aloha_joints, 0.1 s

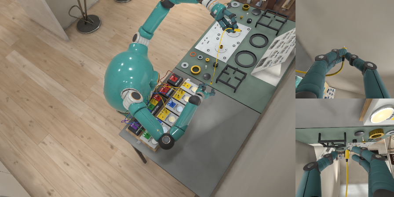R joints 77 68 -54 117 79 -37 -82, 532 -45 128, 42 73 -54, -87 50 -1, 36, tips 0 -27 146, 12 26 147, -12 25 146. L joints 154 59 -97 66 -40 36 -9, 604 4 631, 63 -75 -18, 12 -13 98, 0, tips 0 8 145, 12 -3 145, -12 -13 146. Torso joints 442. Base. Camera 384 -852 1475, -17 46 -87, 98 11 -13
[2.690, 1.021, -1.686, 1.155, -0.695, 0.632, -0.162, 0.00, 0.000, 0.008, 0.145, 0.012, -0.003, 0.145, -0.012, -0.013, 0.146, 1.345, 1.184, -0.950, 2.037, 1.372, -0.640, -1.438, 0.28, 0.000, -0.027, 0.146, 0.012, 0.026, 0.147, -0.012, 0.025, 0.146, 0.442, 0.000, 0.000, 0.000]

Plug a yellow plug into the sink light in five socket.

[2.689, 1.022, -1.685, 1.155, -0.695, 0.632, -0.162, 0.00, 0.000, 0.004, 0.143, 0.012, -0.003, 0.144, -0.012, -0.004, 0.142, 1.324, 1.119, -0.937, 1.993, 1.357, -0.575, -1.416, 0.21, 0.000, -0.023, 0.146, 0.012, 0.021, 0.147, -0.012, 0.021, 0.146, 0.442, 0.000, 0.000, 0.000]
